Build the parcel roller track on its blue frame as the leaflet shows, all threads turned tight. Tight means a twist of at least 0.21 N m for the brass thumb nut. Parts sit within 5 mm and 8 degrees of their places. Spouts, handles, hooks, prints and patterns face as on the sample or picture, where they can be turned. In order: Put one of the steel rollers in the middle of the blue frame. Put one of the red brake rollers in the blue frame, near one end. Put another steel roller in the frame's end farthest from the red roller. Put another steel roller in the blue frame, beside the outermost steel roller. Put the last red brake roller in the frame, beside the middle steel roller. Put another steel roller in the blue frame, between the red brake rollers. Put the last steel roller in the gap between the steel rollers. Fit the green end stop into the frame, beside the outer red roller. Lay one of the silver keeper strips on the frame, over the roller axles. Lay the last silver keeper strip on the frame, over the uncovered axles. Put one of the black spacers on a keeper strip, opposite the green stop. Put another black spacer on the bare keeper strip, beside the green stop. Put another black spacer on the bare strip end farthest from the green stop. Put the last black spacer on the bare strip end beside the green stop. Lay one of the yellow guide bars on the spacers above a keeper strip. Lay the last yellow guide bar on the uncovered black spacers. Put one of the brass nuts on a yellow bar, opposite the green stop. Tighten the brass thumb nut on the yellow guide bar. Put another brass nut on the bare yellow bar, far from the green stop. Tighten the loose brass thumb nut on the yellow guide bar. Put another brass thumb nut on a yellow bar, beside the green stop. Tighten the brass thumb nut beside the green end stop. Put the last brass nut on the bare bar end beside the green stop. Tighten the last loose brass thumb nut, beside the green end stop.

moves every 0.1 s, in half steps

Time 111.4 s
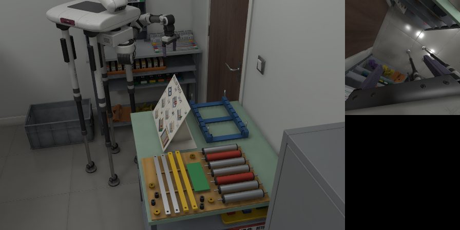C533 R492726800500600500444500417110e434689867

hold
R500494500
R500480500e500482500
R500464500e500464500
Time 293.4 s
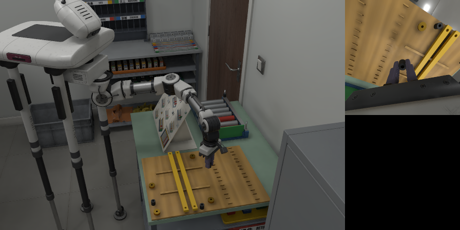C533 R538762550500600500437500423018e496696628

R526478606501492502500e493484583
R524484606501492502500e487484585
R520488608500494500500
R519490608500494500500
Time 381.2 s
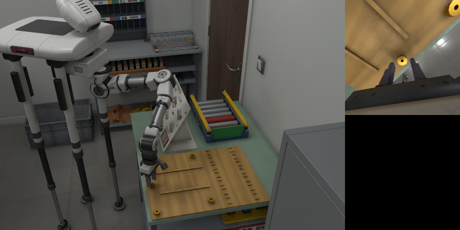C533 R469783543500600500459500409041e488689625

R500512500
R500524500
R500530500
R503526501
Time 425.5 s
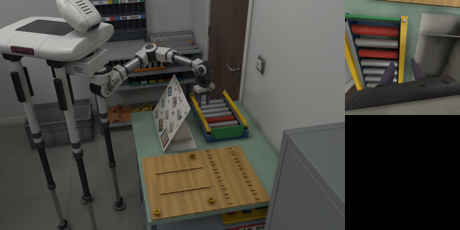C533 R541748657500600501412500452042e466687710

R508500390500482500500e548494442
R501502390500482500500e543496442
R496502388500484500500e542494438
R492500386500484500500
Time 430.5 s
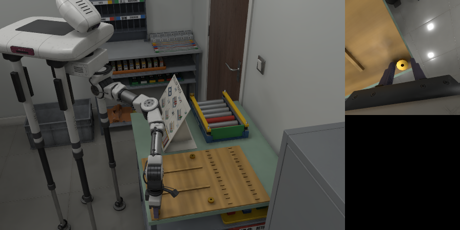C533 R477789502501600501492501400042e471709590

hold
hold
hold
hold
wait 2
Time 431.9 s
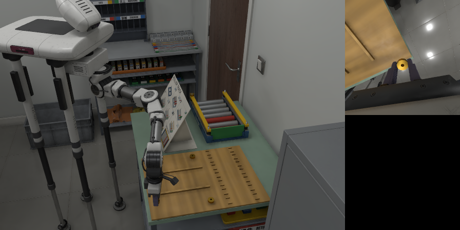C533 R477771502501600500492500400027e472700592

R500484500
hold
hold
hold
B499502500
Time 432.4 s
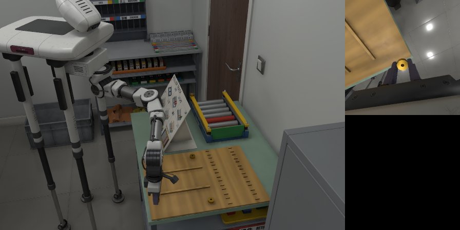C533 R477770502501600500492500400027e472699592

B496506499
B491513498
B485520498
R499496503 B481527497
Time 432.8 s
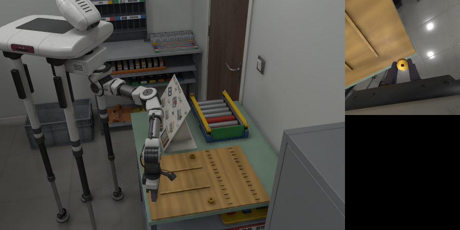C533 R474770508501600500492500400027e470699597

B477533497
B475537496
B472540495
B471542495
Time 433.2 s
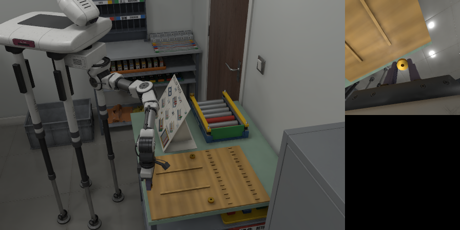C533 R467770525501600500491500400027e465699613

B470542495
B471541495
B473540495
B475537496
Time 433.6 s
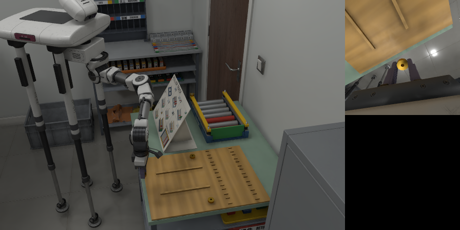C533 R460770544501600500489500401027e458699632

B478532497
B481526497
B486520498
B490513498
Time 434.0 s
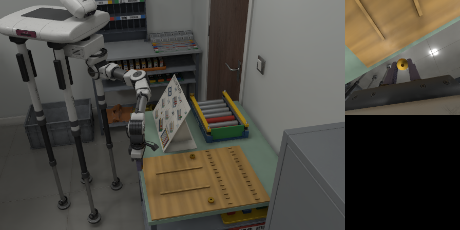C533 R456769555501600500489500401027e454699644

B496507499
B500505500
B503509502
B504516503
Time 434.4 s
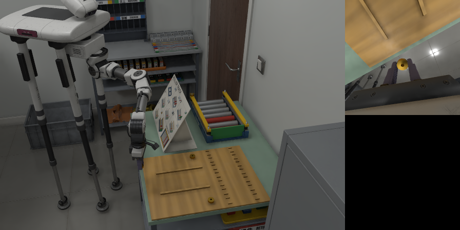C533 R457770558501600500489501401027e455699647

B505524503
B506531504
B508537505
B509540505
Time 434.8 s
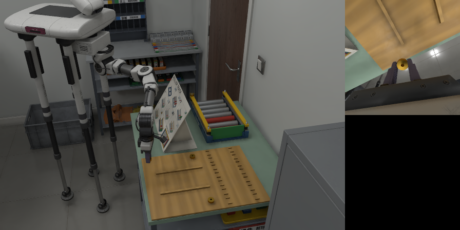C533 R465770569501600500490500401027e463699659

B509541505
B509541505
B509539506
B508536505
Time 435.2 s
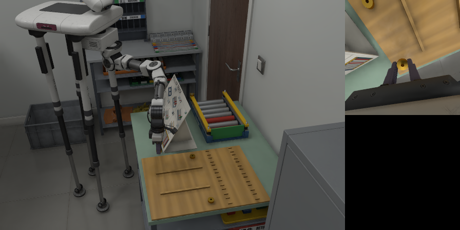C533 R477770585501600500491500400027e473699675

B507532505
B506526503
B504518503
B502510501
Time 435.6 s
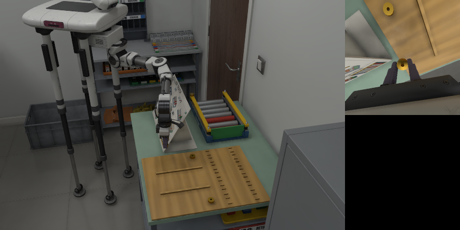C533 R486770597501600500493500400027e480699686

hold
hold
hold
hold
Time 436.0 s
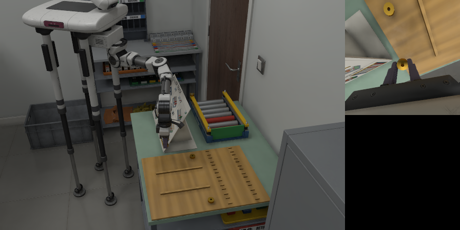C533 R486770597501600500492500400027e481699687

hold
R501482502500494500500
R502460504500488500500
R508428510500480500500
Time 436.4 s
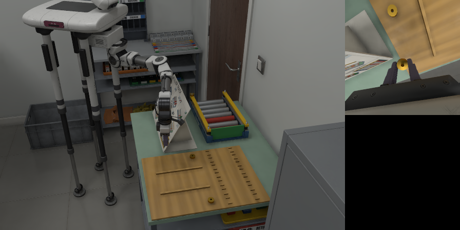C533 R486766597501600500497500400027e481697688

R511404517500472500500e504446520
R517394527500468500500e507438526
R522394536500466500500e509440534
R530402547501466502500e514448542
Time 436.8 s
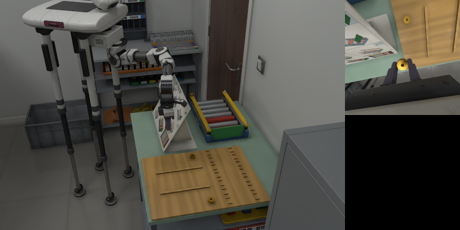C533 R490743603501600500521500402027e483685693

R540410556501466502500e515448549
R545420565500466500500e518450558
R548428572500466500500
R552438579500468500500e527480570
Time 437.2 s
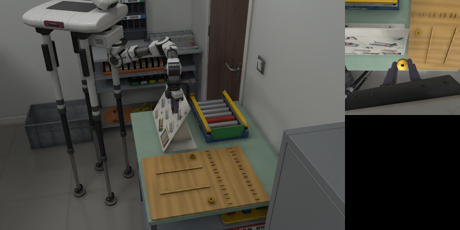C533 R500727617501600500544499410027e486675705

R557448583501468502500
R559456586503466501500
R560460588503466501500
R561468590500466500500
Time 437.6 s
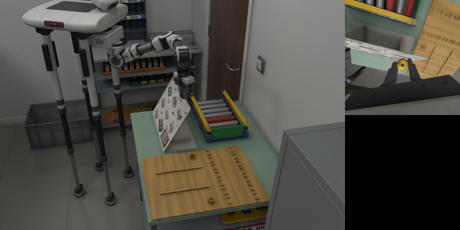C533 R510719633500600501562500422027e491672721

R564474592500466500500e519500576
R565478594500466500500e515502574
R563482593500468500500e507494571
R563486593500468500500e502492570
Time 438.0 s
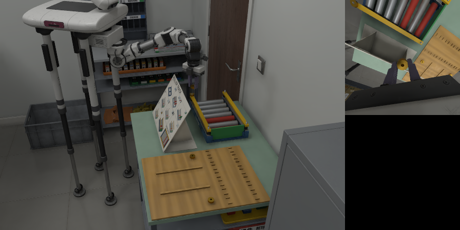C533 R524714652500600500579500439027e494671737

R563490593501466502500e501494564
R564494595501466502500e499496560
R564496595502466499500e497496557
R564496595502466499500e495498553
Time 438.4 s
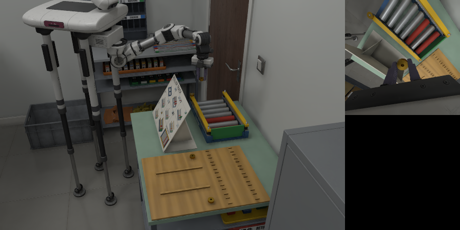C533 R539712674500600500593500463027e494670750

R565498594500468500500e495500549
R565504594500468500500e495504546
R565508594500466500500e497506540
R563512593502466499500e497508536
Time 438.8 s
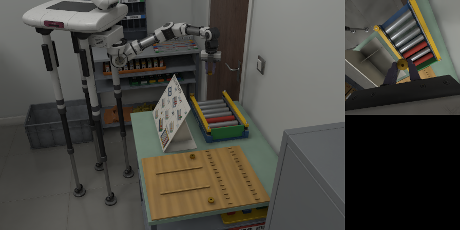C533 R550713691499600500598501483027e493671759

R563514593502466499500e498512530
R562520592500468500500e501516527
R562528592500466500500e502518524
R561536590500466500500e505522518
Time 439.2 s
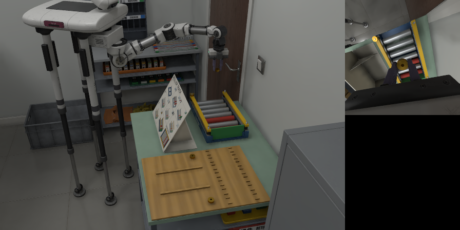C533 R565718712499600500599501510027e493674765

R559542586502466499500
R556554581502468499500
R552564574501468497500
R545578566499466498500
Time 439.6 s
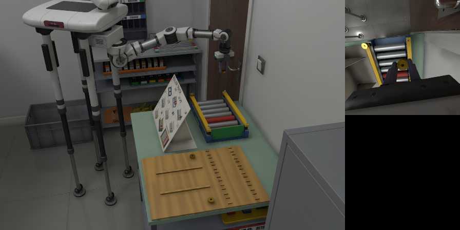C533 R575728727500600501595500530027e495681767

R538586557500466500500e508542507
R528596542500466500500e509546509
R520596528502468499500e507544508
R511580517500476500500e506538506
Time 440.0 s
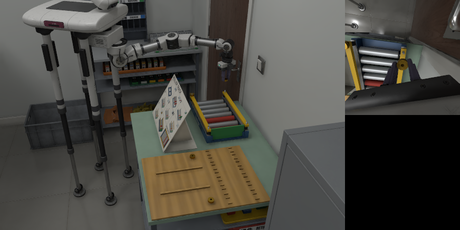C533 R582749737499600501584500554027e497691769

R505554509500484500500
R501528502
hold
hold
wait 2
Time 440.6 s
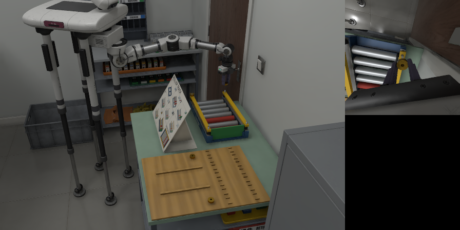C533 R582755737500600500581500558027e497695769

R500510500
R500522500
R499536498
R499540498
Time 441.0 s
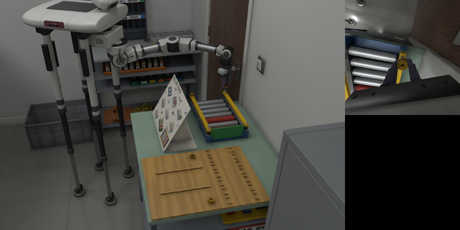C533 R582760737499600501581500558027e497697770

R497534499
R500524500
R500514500
R500508500
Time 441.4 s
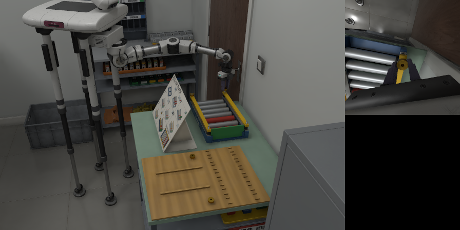C533 R582764737500600501581500558027e498700770

hold
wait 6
R498502501
R498504501
R497508499
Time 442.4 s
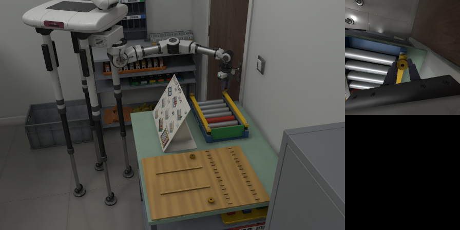C533 R582765737500600500581500558027e497700771

R499510498500498500500
R497510499
R498508501500506500500
R498504501500542500500e502496499
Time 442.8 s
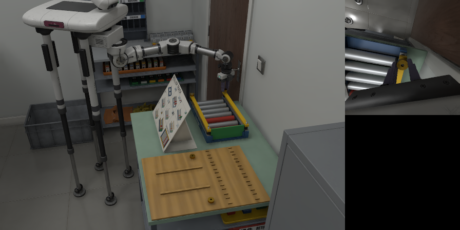C533 R582767737500600500582499557027e497701771

R498502501500580500500
R497502499501600502500
R497502499501604502500
R497502499500604500500e499502503
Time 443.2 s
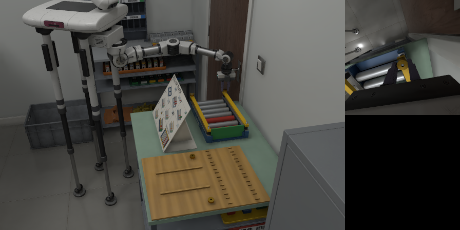C533 R582767737500600501600500508027e498702771

R497502499500604500500
R497502499501604502500
R497502499501606502500e499504498
R497502499500606500500
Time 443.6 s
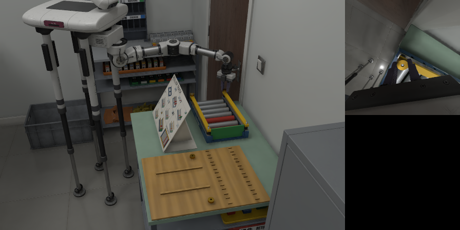C533 R582767737500600501573500432027e498702771

R497502499501604502500
R497502499501604502500e499502498
R497502499500606500500
R497502499500606500500
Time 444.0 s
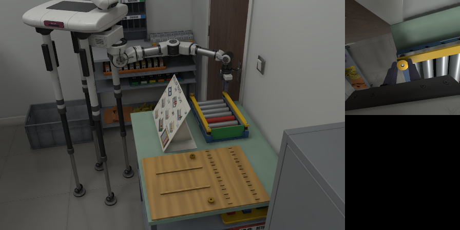C533 R582767737501600501518500402027e498703771

R497502499501604502500e499504498
R497502499501604502500
R497502499500606500500
R497502499500606500500e497500504
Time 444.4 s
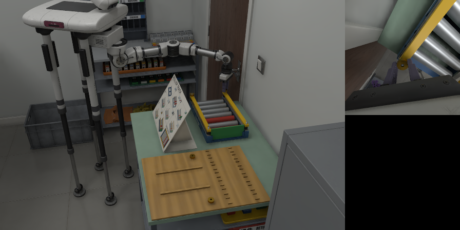C533 R582767737500600500439500421027e498704771

R497502499502598499500
R497502499502564499500
hold
hold
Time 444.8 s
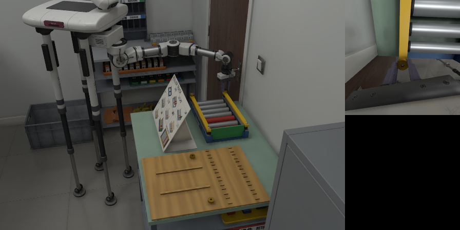C533 R582767737501600501410501456027e498704771

hold
R500500500
hold
hold
hold
R500500500500500500513
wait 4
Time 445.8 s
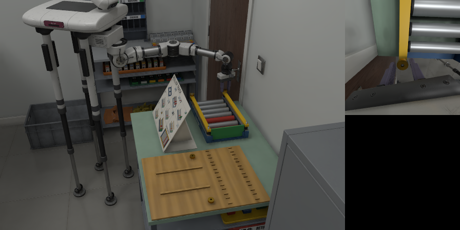C533 R582767737501600501410501456040e498704771

hold
R500500500500484500500
R497500499500444500500
R497502499500408500500
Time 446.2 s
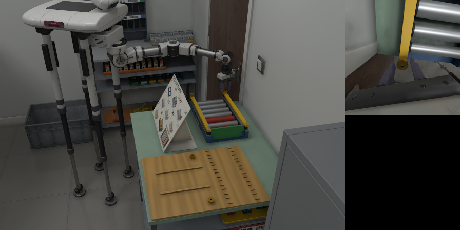C533 R582767737501600501418501442040e498704771

R497500499500394500500e502496499
R500500500498390501500
R500498500498390501500e503492496
R500500500498390501500
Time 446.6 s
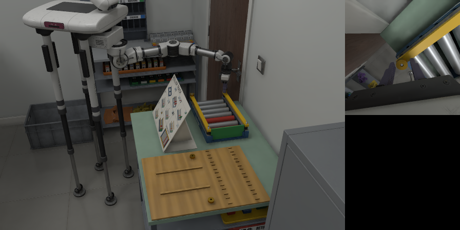C533 R582767737500600500482500402040e498704771

R500500500500390500500
R500502500500390500500e502496499
R500500500500390500500
R498500501500390500500
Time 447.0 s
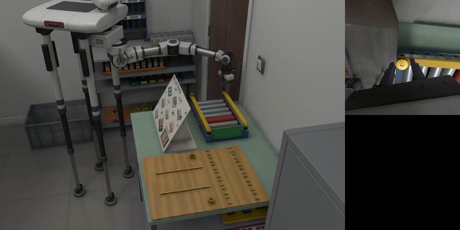C533 R582767737501600501557500418040e498702771

R498500501500390500500e502496499
R500500500498390501500
R500500500500390500500
R500500500500390500500e498496501
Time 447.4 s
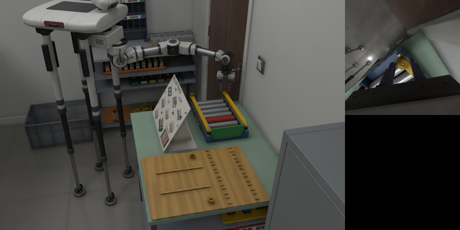C533 R582767737500600501598500482040e498702771

R500500500500390500500
R500500500500406500500
R500502500500446500500e499494498
hold
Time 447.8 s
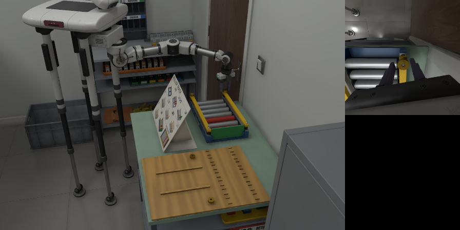C533 R582767737500600501590499543040e498701771

R500498500
R499500498498500501477
R500500500
R500500500500500500500
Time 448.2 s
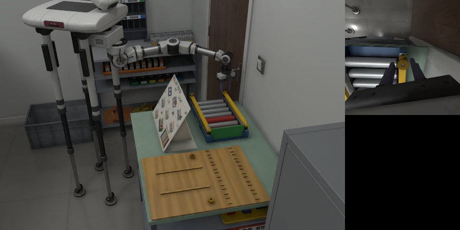C533 R582767737500600500590500544040e498701771

hold
hold
hold
R497500499500518500490
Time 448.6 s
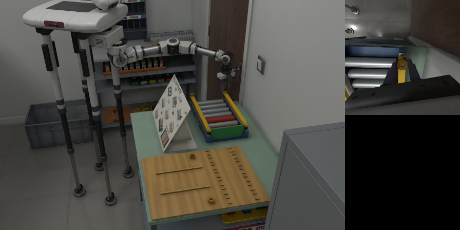C533 R582767737501600501590499544027e498701771

R497500499500558500490
R497500499500592500500
R497500499500610500500e501504502
R497500499500612500500
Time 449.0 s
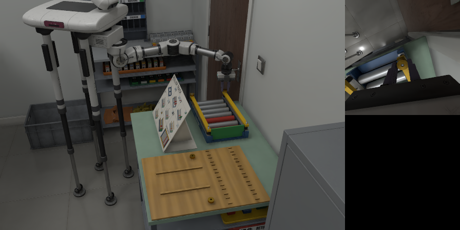C533 R582767737501600500600499501027e497702771

R497500499500612500500
R497500499500612500500e504500498
R497500499500614500500
R497500499500614500500
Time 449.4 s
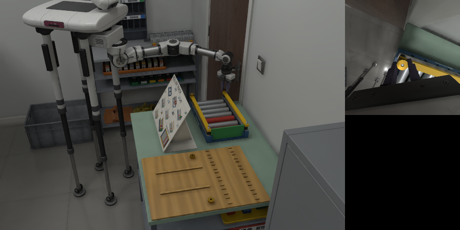C533 R582767737500600500571500429027e498703771

R497500499500612500500
R496500497500612500500e502498499
R496500497500612500500
R496500497500614500500
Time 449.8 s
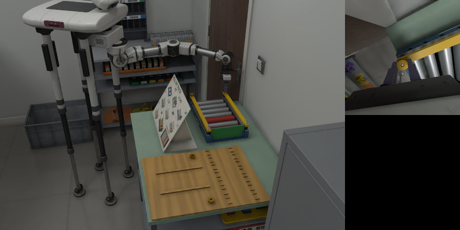C533 R582767737500600500490500401027e498703771

R496500497500614500500
R496500497500614500500e502498499
R496500497500612500500
R496500497500596500500
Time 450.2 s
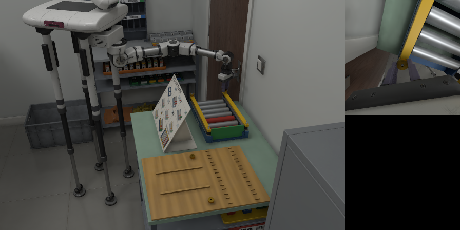C533 R582767737500600500422500438027e498704771

R496500497500556500500
hold
hold
R500500500
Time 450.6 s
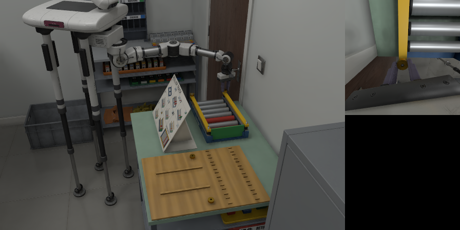C533 R582767737500600500409500458027e498704771

hold
hold
hold
R499500498500500500513
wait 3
